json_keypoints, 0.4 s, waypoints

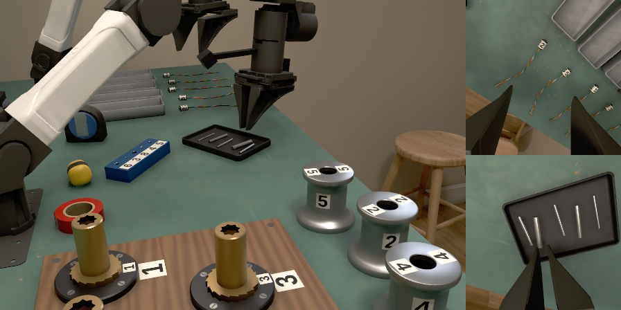R 438 -135 44, -12 -7 -99, -51 86 0, 12. L 388 133 134, 2 0 -100, -50 87 -1, 75. Camera 227 -897 329, 22 89 -40, 97 -25 -3
{"right": {"points": [451.8, -126.5, 162.7, 445.8, -148.9, 43.9, 429.5, -121.7, 43.8]}, "left": {"points": [385.1, 133.6, 253.9, 364.1, 174.7, 133.4, 411.3, 92.2, 134.5]}}

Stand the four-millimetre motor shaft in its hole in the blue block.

{"right": {"points": [432.9, -103.5, 159.1, 425.5, -129.5, 41.1, 405.7, -104.7, 41.2]}, "left": {"points": [384.9, 133.7, 253.8, 363.9, 174.8, 133.3, 411.1, 92.3, 134.4]}}
